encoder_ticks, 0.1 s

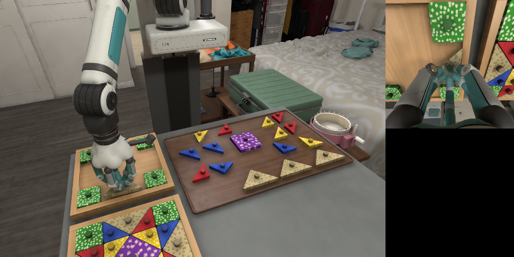R joints 25 60 75 0 45 25, 641 -271 54, 0 0 -100, 64 -77 0, 9, tips 0 -13 147, 12 -4 147, 7 10 147, -7 10 146, -13 -4 146. Torso joints 712. Base. Camera 1124 -172 537, -80 18 -58, 25 97 -4
2333,2727,2901,2048,2562,2331,9,0,-13,147,12,-4,147,7,10,147,-7,10,146,-13,-4,146,712,0,0,2048

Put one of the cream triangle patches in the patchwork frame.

2332,2738,2892,2048,2560,2332,0,-1,-10,145,9,-2,145,5,7,145,-5,6,144,-10,-4,145,712,0,0,2048
